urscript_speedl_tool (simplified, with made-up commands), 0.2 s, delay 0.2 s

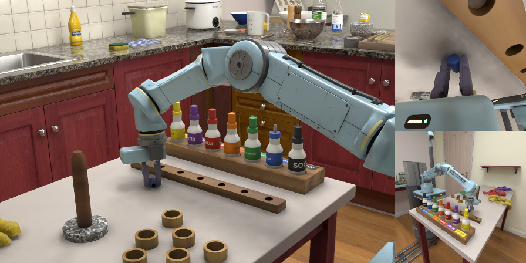R -114 491 1139, 4 99 -13, 96 0 27, 17. Camera 506, -1 31 95, 100 3 0

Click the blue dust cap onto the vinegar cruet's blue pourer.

speedl(in_tool([-0.034, 0.086, -0.112, -0.33, 0.29, 0.32]), a=5)
rq_move(255)
